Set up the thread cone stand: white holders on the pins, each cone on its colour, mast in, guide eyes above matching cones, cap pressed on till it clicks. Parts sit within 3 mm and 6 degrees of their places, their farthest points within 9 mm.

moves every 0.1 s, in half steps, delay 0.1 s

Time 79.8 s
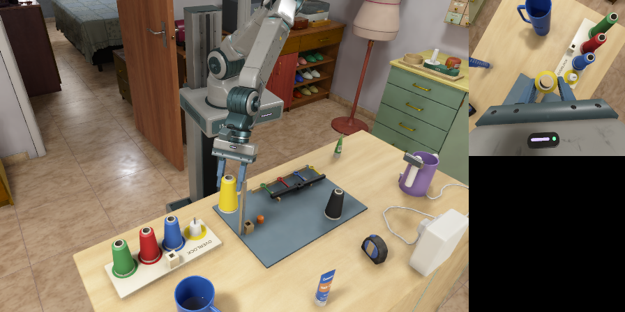C536 R498655428485591460407501536043e539552517

R403540536500522502500
R415550533500522502500
R440556523500516500500
R463556513
R483544507
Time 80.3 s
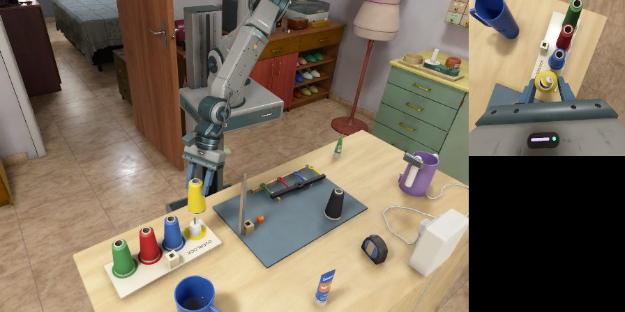C536 R477667436479591464414500551043e528552510

R496530504
R502518500
R500514500
R500508500
R500504500
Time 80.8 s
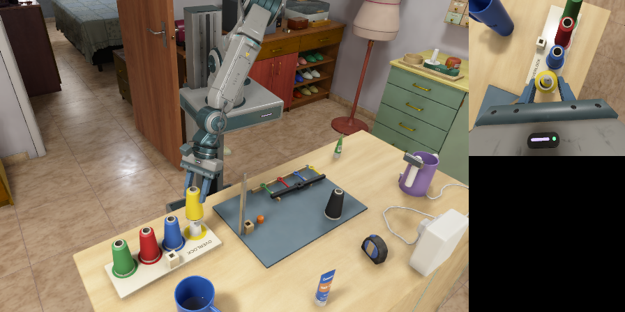C536 R476673437479591464414500551043e522554506

hold
hold
hold
R500506502
R500512502
R500518500
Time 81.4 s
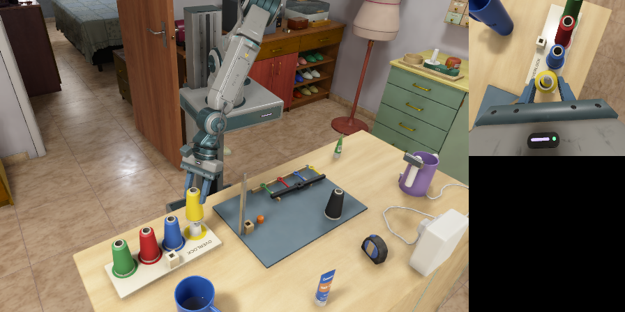C536 R476675437479591464414500551043e521554505

R500516500
R500516500
R500516500
R500518500
R500516500
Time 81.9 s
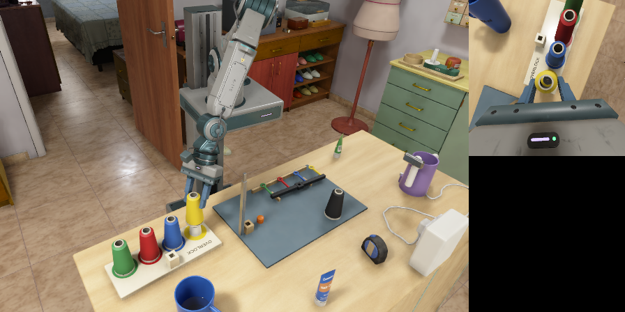C536 R476679437479591464414500551043e518555503

R500516500
R500518500
R500526500
R500532500
R500534502
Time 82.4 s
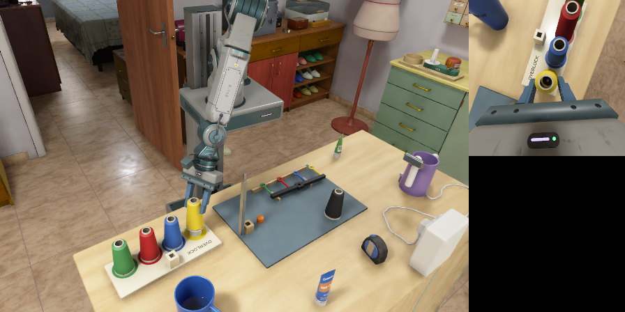C536 R476685437479591464414500551043e512557500

R500532502e447512483
R500526500e465514487
R502520498e477512490
Re484506495
hold
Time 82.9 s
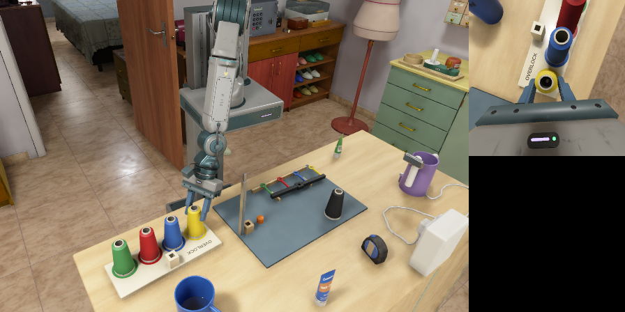C536 R476691437479591464414500551043e500560496

hold
hold
R500502500500500500512
hold
R500496500
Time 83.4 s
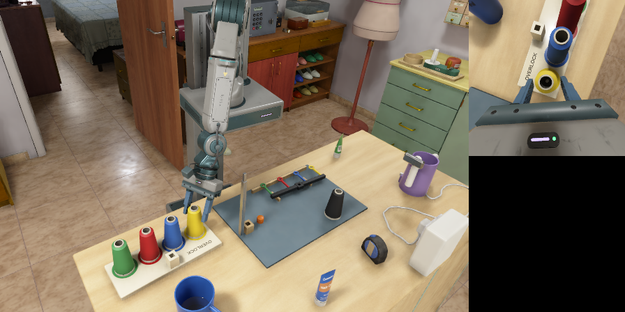C536 R475692437479591464414500551055e499560496

R500474502
R502450502
R508424501
R514406499
R524392498
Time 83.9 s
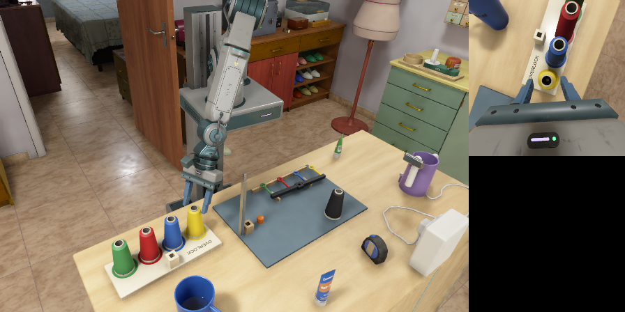C536 R476681437479591464414500550055e512556500

R532390501502502500479
R540402499504512498500
R548416500506526495500
R558430501509536493500
R566438502511538493500
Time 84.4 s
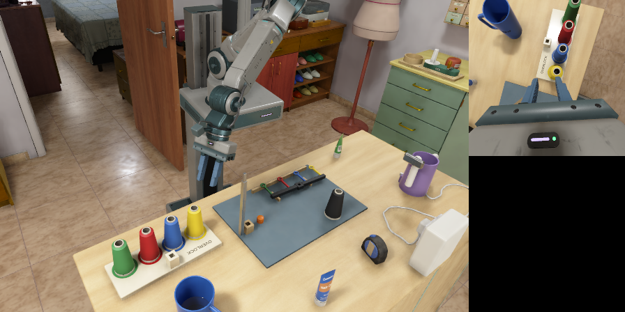C536 R486656437478592468420502560034e539554516

R578442503511536493500
R590444502509534493500
R584454501509534493500
R566472502509532493500
R538494501506524495500
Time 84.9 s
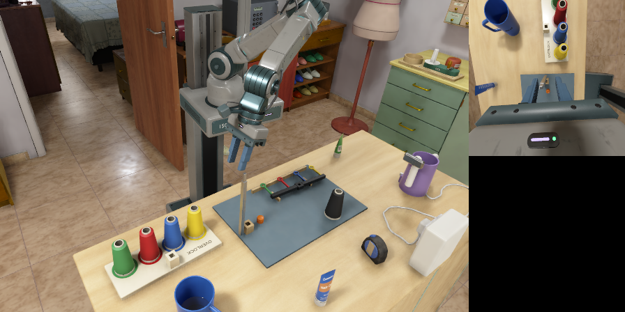C536 R507642437477596483442501581034e556561524

R518512500502514496500
R508514501
R502510500500502498500
hold
hold
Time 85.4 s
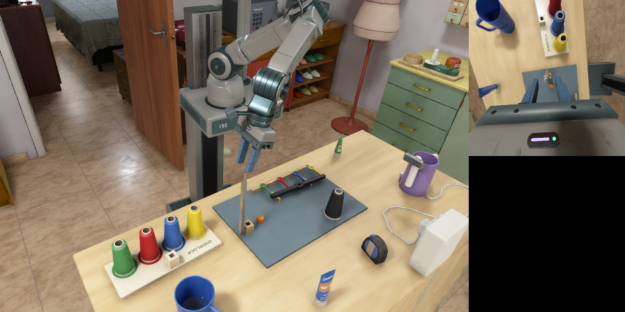C536 R511644437478597487450500587034e559565523

hold
R498510496500494500500
R499522494502488500500
R499540494502490500500
R498554496500494500500
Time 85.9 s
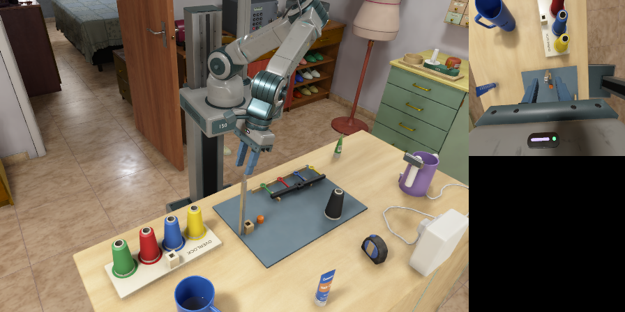C536 R510648436479597486445500584034e558566521

R498562498
R500562500
R500556500
R500546500
R500536500
